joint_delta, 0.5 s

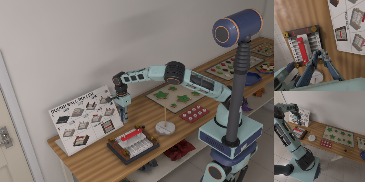R joints -64 54 -46 76 40 66 104, 506 365 164, 1 1 -100, 100 0 1, 16. Torso joints 448. Base. Camera -659 1147 1210, 68 -52 -52, -64 -77 -6

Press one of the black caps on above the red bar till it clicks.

R395490502544502475546491 B500500500
